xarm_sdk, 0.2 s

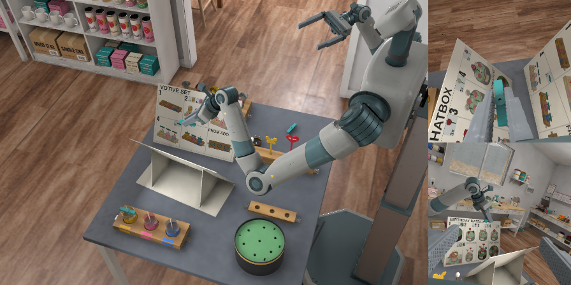R 440 -245 513, 53 84 -8, 84 -51 18, 128. L 742 276 331, 69 14 -71, 19 -98 -1, 17. Base. Camera -85 1278 1634, 38 -55 -75, -86 -51 -6
right.set_servo_cartesian([440.1, -244.6, 513.0, 114.6, -78.4, 123.5])
right.set_gripper_position(850)
left.set_servo_cartesian([742.3, 276.2, 330.6, -179.5, -44.7, 10.7])
left.set_gripper_position(111)
base.move(0.0, 0.0, 0.0)

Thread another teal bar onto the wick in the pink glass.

right.set_servo_cartesian([439.9, -244.9, 512.8, 114.4, -78.4, 123.7])
left.set_servo_cartesian([775.3, 338.0, 336.6, -179.8, -45.0, 10.9])
left.set_gripper_position(0)
base.move(-0.1, 0.1, 0.0)
